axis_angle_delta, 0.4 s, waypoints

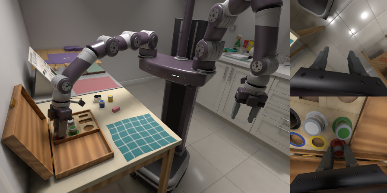R 679 -202 45, 23 -1 -97, 2 100 0, 31. L 218 427 169, -1 -1 -100, -29 96 0, 54. Base. Camera 909 404 532, -73 -50 -47, -59 80 6

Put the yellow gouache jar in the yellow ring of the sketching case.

right position: 0.0 0.0 0.2; rotation: -0.31 0.95 0.01 0.1; gripper: 4.6
left position: 0.0 0.0 0.0
